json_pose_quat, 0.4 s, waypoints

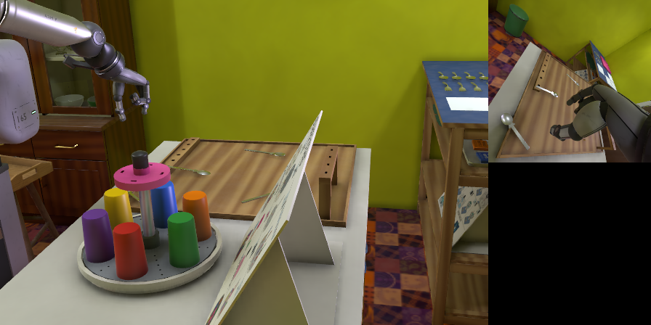R 375 30 1009, 0 0 -100, 48 88 0, 30, tips 13 9 105, 13 67 105, 6 36 62, -8 34 56. Base. Camera 897 -1037 1336, -23 90 -37, 97 23 -4
{"arm": {"position": [0.375, 0.030, 1.009], "rotation": [0.001, 0.245, 0.970, 0.000], "gripper": 0.030, "thumb": [0.013, 0.009, 0.105], "index": [0.013, 0.067, 0.105], "middle": [0.006, 0.036, 0.062], "ring": [-0.008, 0.034, 0.056]}, "base": [0.000, 0.000, 0.000]}

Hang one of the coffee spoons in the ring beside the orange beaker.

{"arm": {"position": [0.370, 0.020, 0.946], "rotation": [-0.009, 0.276, 0.961, 0.003], "gripper": 0.011, "thumb": [0.013, 0.022, 0.105], "index": [0.013, 0.055, 0.105], "ring": [-0.008, 0.034, 0.055]}}
